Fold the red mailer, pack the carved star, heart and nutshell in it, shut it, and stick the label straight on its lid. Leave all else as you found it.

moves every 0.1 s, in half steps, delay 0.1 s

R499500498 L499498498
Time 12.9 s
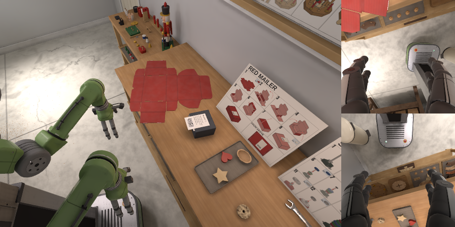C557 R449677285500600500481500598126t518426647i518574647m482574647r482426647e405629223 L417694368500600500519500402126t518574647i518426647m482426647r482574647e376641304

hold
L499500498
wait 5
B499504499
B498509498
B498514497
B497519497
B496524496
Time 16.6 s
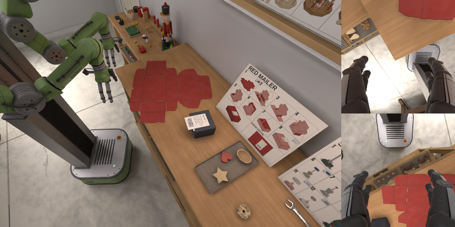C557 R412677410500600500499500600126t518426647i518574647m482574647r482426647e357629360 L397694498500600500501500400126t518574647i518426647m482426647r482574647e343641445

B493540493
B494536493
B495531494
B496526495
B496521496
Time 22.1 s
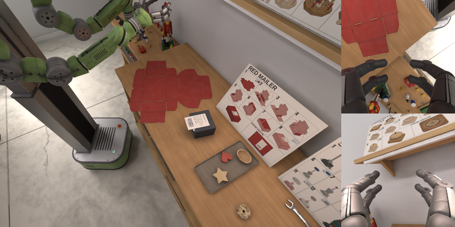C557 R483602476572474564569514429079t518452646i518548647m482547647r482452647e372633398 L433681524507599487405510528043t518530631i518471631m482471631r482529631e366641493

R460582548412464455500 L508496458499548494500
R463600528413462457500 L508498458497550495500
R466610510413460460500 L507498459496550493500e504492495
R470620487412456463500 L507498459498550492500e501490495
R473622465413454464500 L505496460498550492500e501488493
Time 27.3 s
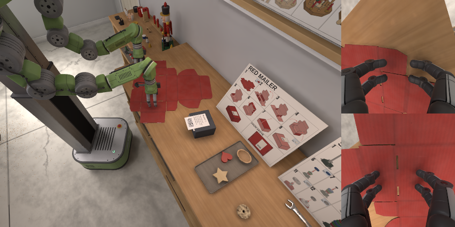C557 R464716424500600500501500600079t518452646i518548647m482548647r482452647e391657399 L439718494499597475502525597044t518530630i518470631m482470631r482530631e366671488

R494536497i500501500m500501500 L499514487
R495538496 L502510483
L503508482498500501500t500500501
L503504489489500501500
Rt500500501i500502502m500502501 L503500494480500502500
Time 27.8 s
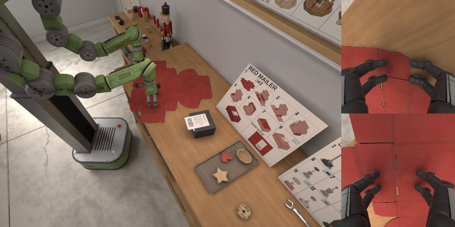C557 R465717424502600501501499600079t518452646i518547645m482547646r482451646e392657399 L438720492500597476502524597045t518531630i518470631m482470631r482530630e366672487

Rr500502502 L502498496476500502500i500503499m500503499r500497499
Ri500503502m500503501r500503502 L503496498475500500500t500496499i500506498m500507498r500493498
L503496498475500500500i500506498m500506498
L503496498473500501500r500493498
Ri500504502m500504501 L504494495473500501500t500496499
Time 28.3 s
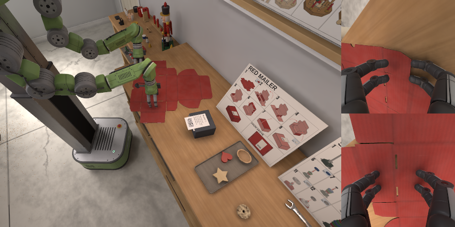C557 R465717424501600500501500600079t518452647i518547646m482547646r482451646e392657399 L438718492500591459502541591041t518531630i518475629m482475629r482531630e368670490

L504492495475500500500i500501500m500501500
Rr500504502 L504490495475500500500t500498500i500499501m500500501r500496500
Ri500505502m500505501 L503488494476500502500t500499500i500498501m500498501r500497500
Rm500505500 L505478488480500502500r500498500
Rm500505500 L503470482t500500501i500498500m500497500
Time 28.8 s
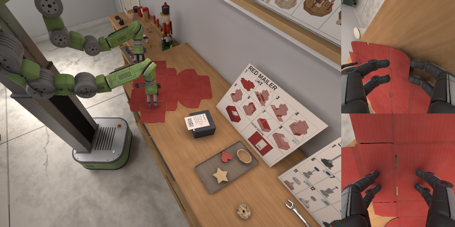C557 R465717424501600501501499600079t518452647i518547646m482547647r482451646e392657399 L438714492499580440501560580039t518530630i518476630m482476630r482530630e371667494

L504464470503500501500i500498500r500498500
Ri500506502 L503468461514502501500t500498500i500497500m500497500
Rr500505502 L504480454523502501500i500497501
Ri500506501m500499499r500505501 L503494452531500501500t500499501r500499501
Rm500497500 L504506450532500500500
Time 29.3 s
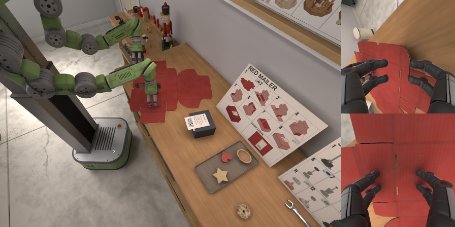C557 R465717424501600501501499600079t518452647i518547647m482551647r482451647e392657399 L438705487499583444502556583041t518530629i518473630m482472630r482530629e369664491

R494540497i500506501m500497500 L503518448533500502500
Ri500506501 L503528441533500502500m500499501
L502538435533500502500
Rt500500499i500507501 L502552430525502504500
L504558434515502503500i500503500m500503500r500503504
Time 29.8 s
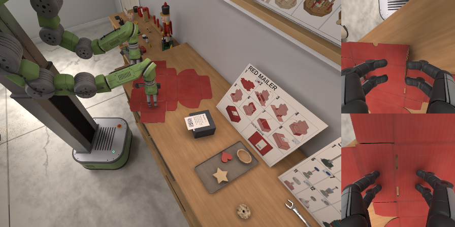C557 R465717424502600501501499600079t518453647i518548646m482548647r482452646e392657399 L438705474501598479501521598038t518525627i518471631m482471630r482524626e365666484

Rt500499500 L505542449506500499500
L504538466
Ri500505502 L511504496500500500500t500501500i500497500m500497500r500502500
Rm500498500r500503502 L518468524503500501500m500497500
L523466553
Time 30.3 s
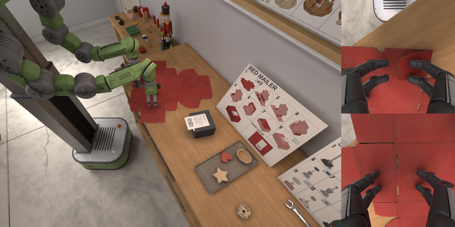C557 R465717424501600501501499600080t518452647i518548646m482549647r482453646e392657399 L438715463500599487502513599040t518529631i518473631m482473631r482528630e365670481

L525480573503500501500
Rm500501500 L525490573
Rm500501500 L523494561503500501500
Re496514500 L515498535e507486508
hold
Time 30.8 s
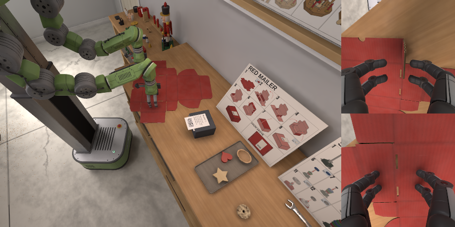C557 R465717424501600501501499600080t518452647i518548647m482548647r482452646e392657399 L443709480500599488502512599044t518530631i518470631m482470631r482530630e370667484

L504504500502500499500
L504504500
Ri500506501
hold
Ri500507501
L504504500
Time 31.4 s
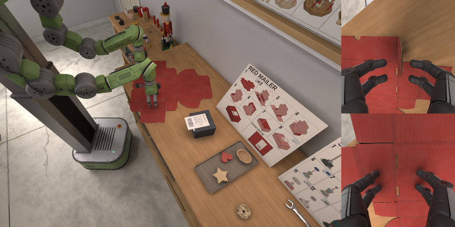C557 R465717424501600501501499600080t518452647i518548646m482548647r482452646e392658399 L444709482500599490502510599044t518530631i518470631m482470631r482530630e370666484

L509506500
L510506501
Rr500503502 L507504501
hold
hold
L505504501496500500500t500493500i500505500m500505500r500495500
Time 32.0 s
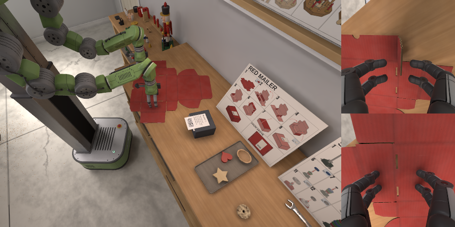C557 R465717424501600501501499600080t518452647i518548646m482548647r482452646e392658399 L445710482500599490502510599044t518530631i518470631m482470631r482530630e371666484

L504504502492500502500
L504502502i500505500m500505500r500495500
Li500505500m500505500r500495500
Lt500499500i500505500m500505500r500495500
Ri500507501 L504502500500500500500t500499500i500505500m500505500r500495500
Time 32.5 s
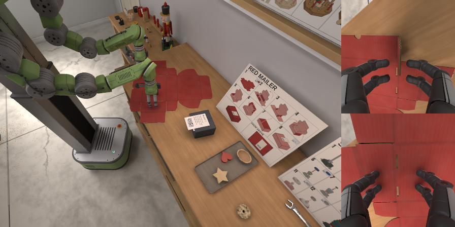C557 R465717424501600501501499600080t518452647i518548646m482548647r482452647e392658399 L445710482500599486502514599031t518523631i518476631m482476631r482525630e371665485

Lt500498500i500505500m500505500r500495500
L504504500t500497500i500505500m500505500r500495500
Lt500496500i500505500m500505500r500495500
Lt500496500i500505500m500505500r500495500
Lt500496500i500505500m500505500r500495500
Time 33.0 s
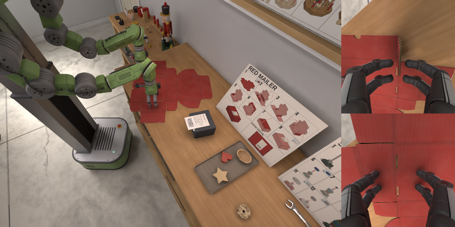C557 R465717424501600501501499600080t518452647i518548646m482548647r482452647e392658399 L445710482500599486502514599020t518520631i518483631m482484631r482517630e371665485

Lt500496500i500505500m500505500r500495500
Lt500496500i500505500m500505500r500495500
Lt500496500i500505500m500505500r500495500
Lt500496500i500505500m500505500r500495500
Rr500502502 Lt500495500i500505500m500505500r500495500
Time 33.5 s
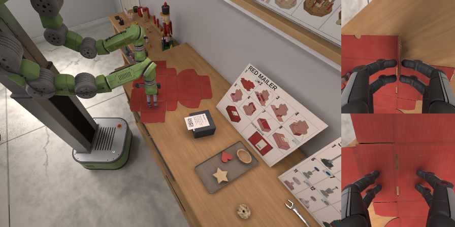C557 R465717424501600501501499600080t518452647i518548646m482548647r482452647e392658399 L445710482500599486502514599007t518513631i518491631m482491631r482510630e371665485

Lt500495500i500504500r500496500
Lt500500499i500501499m500501499r500499499
Ri500508501 Lt500496496i500509494m500509494r500492494
L509502500t500490492i500516488m500516488r500484488
L528498496509498500500t500486490i500520484m500521484r500480485
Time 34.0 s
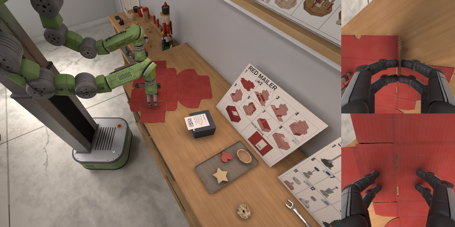C557 R465717424501600500501500600080t518452647i518548646m482548647r482452647e392658399 L445710482500599486502514599000t518510631i518494630m482494631r482506630e371665485

L548496491516496500500i500519485
L560504489519498501500i500520485r500480486
Ri500506501 L565512488518502499500
L562528492t500487492
Ri500504501 L555542496i500521485
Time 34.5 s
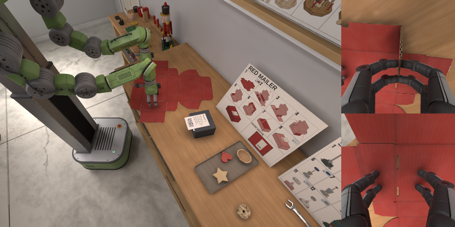C557 R465717424502600500502500600083t518452647i518551646m482548647r482453647e392657399 L455709481500600498501502600000t519509629i518494630m482495629r482506629e381663483

Rr500501501 L543552499502500499500
Ri500503501r500500501 L531552498
L517538497
Ri500502502
hold
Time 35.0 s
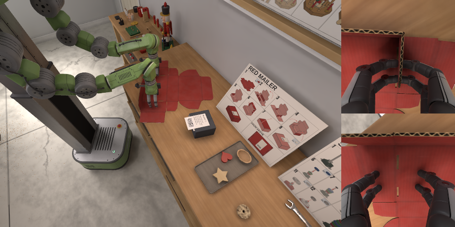C557 R465717424502600501502499600082t518452647i518550646m482548647r482453646e392658399 L465718481499600500502500600000t519509629i518494630m482495629r482505629e390664482

Ri500501502
Rr500500502 Lt500491495i500517488m500516489r500484490
L505508497t500497499i500506497m500506497r500494497
Ri500500501 Lt500501500i500500501m500500501r500500501
L508508498t500501500i500499500m500499500r500501500
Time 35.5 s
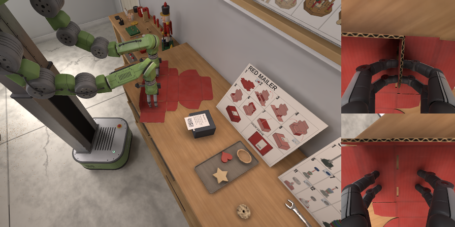C557 R465717424502600501502499600082t518452647i518550647m482548647r482452646e392657399 L465719480500600500502500600000t519509629i518495630m482495630r482506629e389664482

L511504499t500502500i500498500m500499499r500502499
Ri500499502 L519496501t500502500i500497500m500498499r500502499
L528488505497500499500t500506501i500492500m500492500r500506500
L543488515491504500500t500512502i500487500m500487500r500512500
Ri500499502 L561490527485506502500t500515501i500483500m500483500r500517501
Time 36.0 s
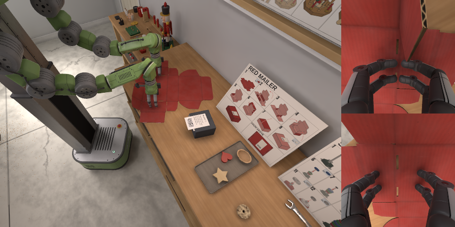C557 R465717424502600501502499600082t518452647i518550646m482548647r482452646e392658399 L469717481500600499502501600006t519513629i518491631m482491630r482509630e393662482

Ri500498502 L583494540479504500500t500515501i500483500m500483500r500517501
L592500549475502500500t500508500
L585508544477502499500i500494500e588434546
Re495508499 L572516533483500498500e580426540
Ri500498501 L545526514491498496500e547450522
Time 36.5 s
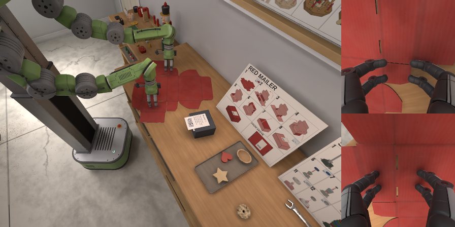C557 R465717424502600501502499600081t518452647i518549647m482548647r482451647e392658399 L489717490498598480505520598044t519530631i518471631m482471630r482529631e415648492

Ri500498501 L520526495498498492500e511488503
L504524484e493512492
L502512478e494512490
Ri500497502 L500508484493500499500e496508500
L500504491483500498500e495506515
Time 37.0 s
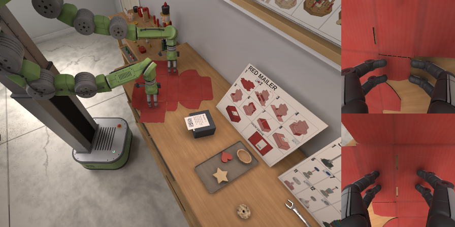C557 R465717425502600500502500600081t518452647i518549646m482548647r482451647e392657400 L495720491501597477505523597045t519531630i518470631m482470630r482530631e421641494

L501502493477498497500t500499501i500503499m500502500r500497499e493506520
Rr500502501 L501500495477498497500t500496500i500506498m500506499r500493498
Rr500503501 L500500496477498497500i500506498m500506498
L500498496477498497500t500495499i500505499r500493498
Ri500497502 L501498493478496494500
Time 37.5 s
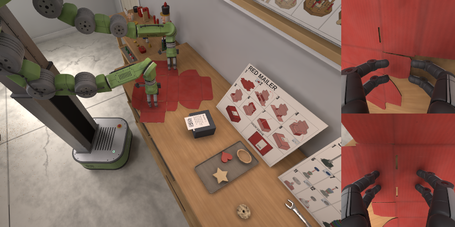C557 R465717425502600501502499600081t518452647i518548646m482548647r482451646e392657399 L495718491505592462505538592041t519532630i518475629m482474629r482530631e420641498

L501496493478496494500t500494499i500503500m500503500r500493498
Rr500504502 L501494493479496496500t500498500i500493502m500494502r500503501
L500490491480496497500
L499480487481498499500t500497500
Rr500505502 L501470481486502503500
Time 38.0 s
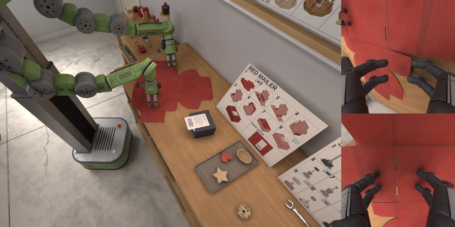C557 R465717425501600501502499600081t518452647i518549646m482548647r482451646e392657399 L495714491510584446504553584044t519533631i518473630m482472630r482528630e418642503

L501466469495504507500t500494500
L501468461505508513500t499493500
Rm500499500 L500480452515508514500
Ri500496502 L498494448523506512500t500496501
Rm500499500r500505502 L497508446529504506500t500499503
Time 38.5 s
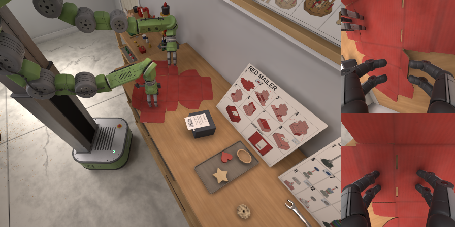C557 R465717425502600501502499600081t518452647i518549646m482548647r482451646e392657399 L494705485500586449504551586040t518526628i518470631m482470630r482530631e421635500

Rm500501500r500505502 L497520446533502502500
Rm500501500r500505502 L497530442537500500500t500505506
L497538437537500500500t500509508e481536435
Ri500495502 L499542434529500498500t500508505
Ri500494502 L501536433520500498500t500504502
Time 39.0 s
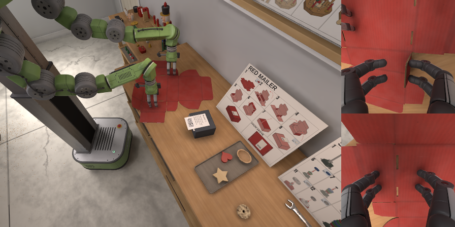C557 R465717424502600501502499600082t518452647i518549647m482548647r482452647e392657399 L493709471498598479505521598043t518529632i518470631m482470630r482530631e419640485

L498542444511500499500t500502500
L499542462
Ri500493502r500505501 L501510490502500499500
L505470520503500498500t500499499
L505466550502498492500
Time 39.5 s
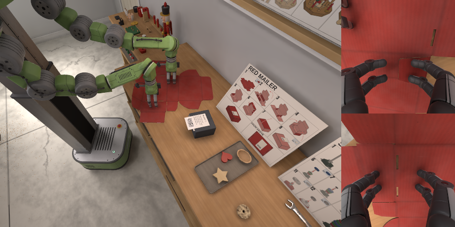C557 R465717424501600501502499600081t518452647i518549647m482548647r482452646e392657399 L493714463500599487505513599046t518532633i518470631m482470630r482530631e418643477

L505482573501498486500t500498498
Ri500492502 L504496576500498484500
L504500564498498485500
L504502539500498491500
Ri500492501r500506502
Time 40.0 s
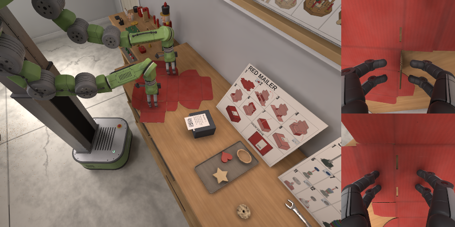C557 R465717424501600501502499600081t518452647i518549647m482548647r482451646e392657399 L494710480513598487505512599044t518530631i518470631m482470630r482530631e410649484

hold
hold
Rt500501500 L502502499
Lt500497500i500502500m500502500r500498500
Ri500491502m500499500r500507502 Lt500494500i500505500m500505500r500495500
hold
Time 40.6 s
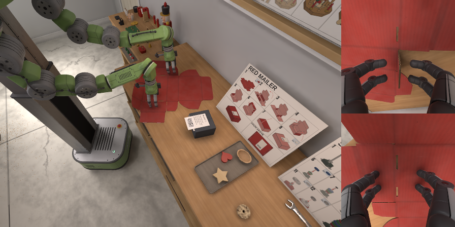C557 R465717425502600501502499600081t518452647i518549646m482548647r482451646e392657399 L494710481513598487505512599044t518530631i518470631m482470630r482530631e409650485

Li500505500m500505500r500495500
Lt500498500i500505500m500505500r500495500
Rr500508502 Li500505500m500505500r500495500
Lt500498500i500505500m500505500r500495500
Lt500497500i500505500m500505500r500495500
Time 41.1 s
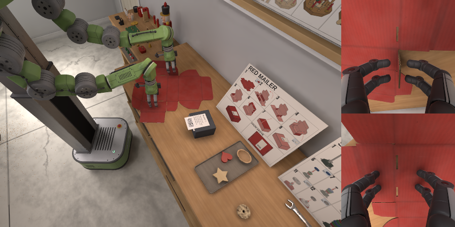C557 R465717425502600501502499600081t518452647i518549646m482548647r482451646e392657399 L494710481513598487505512599031t518524631i518477631m482477630r482523631e409650485

Ri500490502 Lt500496500i500505500m500505500r500495500
Rr500508502 Lt500496500i500505500m500505500r500495500
Lt500496500i500505500m500505500r500495500
Lt500496500i500505500m500505500r500495500
Rr500509502 Lt500496500i500505500m500505500r500495500
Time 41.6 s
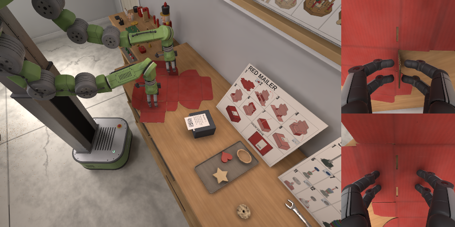C557 R465717425502600501502499600080t518452647i518549646m482548647r482451646e392657399 L494710481513598487505512599018t518519631i518485631m482484630r482515631e409650485

Lt500496500i500505500m500505500r500495500
Lt500496500i500505500m500505500r500495500
Lt500495500i500505500m500505500r500495500
Ri500489502 Lt500495500i500505500m500505500r500499500
Lt500495500i500500499m500499500
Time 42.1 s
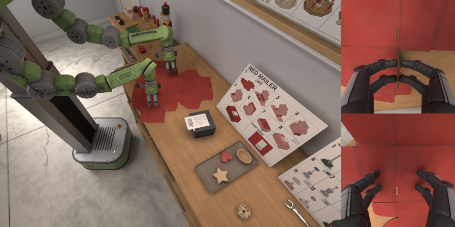C557 R465717425502600501502499600080t518452647i518549647m482548647r482451647e392657399 L494710481513598487505512599004t518512631i518492631m482492631r482508631e409650485

Rr500510502 Lt500495500i500499499m500499500r500500499
Ri500489501 Lt500496496i500509494m500509494r500490494
Lt500491492i500519487m500519487r500482488
Lt500486488i500526480m500526480r500476482
Li500524482m500524482
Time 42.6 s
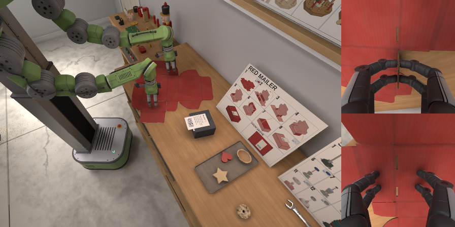C557 R465717425502600501502499600080t518452647i518549647m482548647r482451647e392657399 L494710481513598487505512599000t518507630i518493630m482493630r482508630e409650485

Lt500487490
hold
Rr500511501
Ri500488501 L502500499
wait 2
Lt500517510i500492504
Rm500501500 Lt500524511i500489506
Lt500524510i500488506
Ri500487501 Lt500519503i500487505
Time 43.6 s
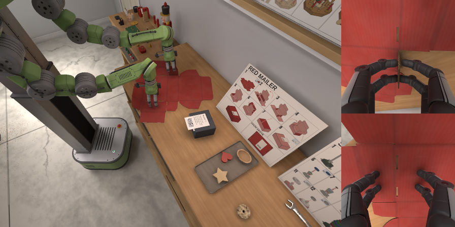C557 R465717425502600501502499600081t518452647i518549646m482548647r482451646e392657399 L494710481513598487505512599014t518520638i518490633m482494631r482508631e409650485

Rr500512501 Lt500513500i500489504r500476481
Lt500507499i500492504
Lt500501499
Lt500498499i500498502
Rt500499500i500486502
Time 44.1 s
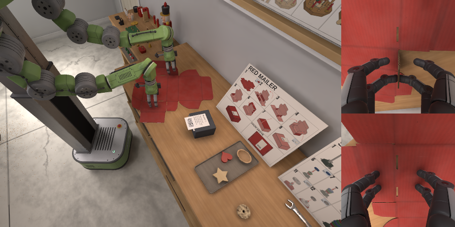C557 R465717425502600501502499600081t518452647i518549646m482548647r482451646e392657399 L494710481513598487505512599049t518538640i518474641m482494631r482508631e409650485

hold
Rr500512502
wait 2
Ri500486501r500513501
L502500499502502499500
hold
Ri500485501 L502500496503500501500
L501498497503500501500
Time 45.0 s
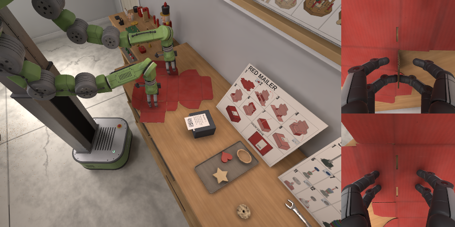C557 R465717425501600501502499600081t518452647i518549647m482548647r482451646e392657399 L494710481514598488505512599048t518538639i518474641m482494631r482508631e409650485

L496496498505502501500
Rr500514501 L485490497506502503500
L468484497509502504500
L454484496511502507500
L442488496512500509500
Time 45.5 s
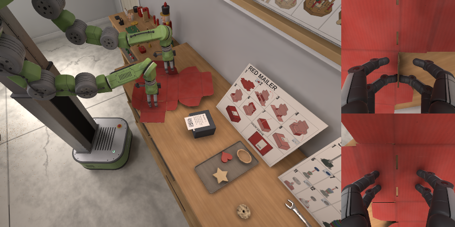C557 R465717425501600501501499600081t518452647i518549647m482548647r482451646e392657399 L490708480512599493506506600048t518538639i518474641m482494631r482508631e406651484

Ri500485501r500514502 L438498496509500511500
L437512499505500513500
L440526500502500512500
L444538499501500513500
L455546498501502513500
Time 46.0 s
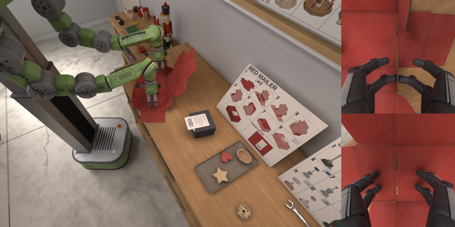C557 R465717425502600501501499600081t518452647i518548646m482548647r482451647e392657400 L475706481506600500505500600048t518538639i518474641m482493632r482507629e396654482

R492536493 L469548499
R494514494498504504500r500515501 L485542497
R496492498498508504500 L496532498
R499488498r500510500 L501526497
Ri500501500r500496499 L499524498499500507500t500498498
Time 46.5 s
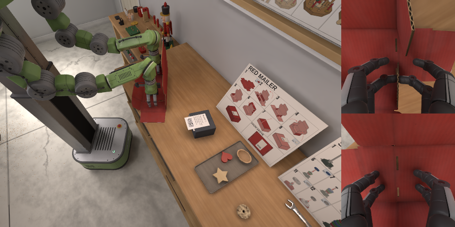C557 R464716424500600500504500600070t518452647i518538647m482548647r482463648e392657400 L468713481502600500505500600048t518538639i518474641m482493630r482508628e390658482

Ri500511499r500489499 L496524498
Rt500501500i500512499r500488499
Ri500509499 L495524499
hold
R503502501
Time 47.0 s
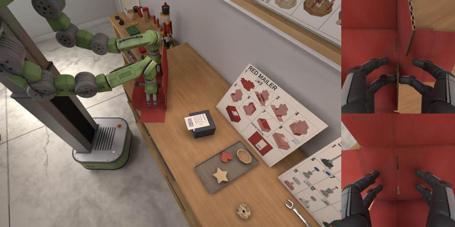C557 R464715424500600499504501600077t518452647i518546647m482548647r482454647e392656400 L468713481502600500505500600046t518536638i518474641m482493630r482508627e391657482

R504502502
Ri500501500
hold
hold
R497474506502500499500t500506497i500494497m500494498r500506497
